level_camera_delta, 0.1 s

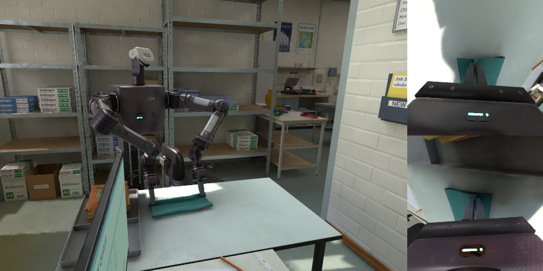R -242 632 1160, 19 87 -46, -34 50 80, 5. L 2 633 1264, 19 87 -45, 34 -49 -80, 5. Base. Camera 662, 0 24 97, 100 -2 0

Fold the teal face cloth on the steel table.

R499501501500500500501 L500501501500500500501 B500500500
